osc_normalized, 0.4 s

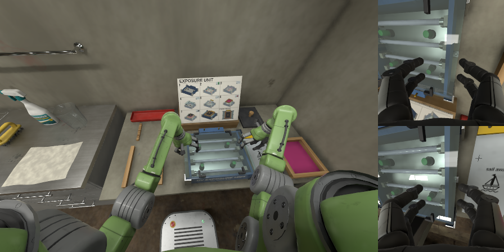R 451 -370 136, 0 29 -96, -1 -96 -29, 69, tips 18 -43 146, 18 42 147, -18 43 147, -18 -43 147. L 452 -34 136, 0 -29 -96, 0 96 -29, 70, tips 19 43 147, 18 -42 146, -18 -42 146, -18 43 146. Base. Camera 109 -8 769, 63 -5 -78, -8 -100 0

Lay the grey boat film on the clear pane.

[-0.002, 0.014, 0.006, -0.004, -0.001, 0.000, -0.11, 0.000, 0.000, 0.000, 0.000, 0.000, 0.000, 0.000, 0.000, 0.000, 0.000, 0.000, 0.000, -0.002, 0.015, 0.001, -0.004, 0.000, 0.000, -0.11, 0.000, 0.000, 0.000, 0.000, 0.000, 0.000, 0.000, 0.000, 0.000, 0.000, 0.000, 0.000, 0.007, -0.059, 0.000]
